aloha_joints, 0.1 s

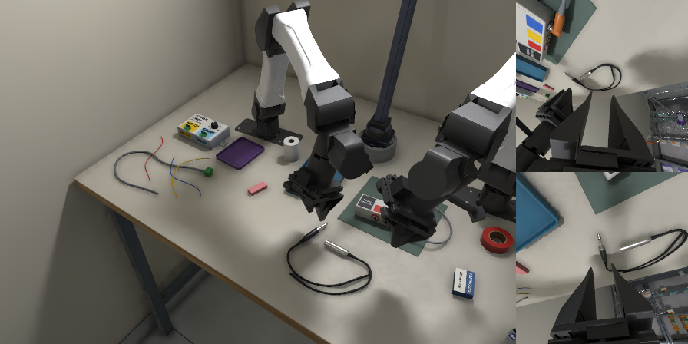R joints 52 22 91 58 113 68, 324 -12 61, 39 -13 -91, 31 95 0, 32. L joints 17 -4 114 46 64 -39, 350 161 111, 23 -53 -82, 89 46 -5, 33. Camera 899 257 740, -61 -44 -66, -53 84 -7
[0.292, -0.077, 1.988, 0.806, 1.117, -0.685, 0.43, 0.900, 0.389, 1.590, 1.014, 1.966, 1.186, 0.42]

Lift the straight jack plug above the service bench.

[0.292, -0.077, 1.987, 0.806, 1.114, -0.695, 0.43, 0.897, 0.389, 1.590, 1.000, 1.967, 1.186, 0.42]
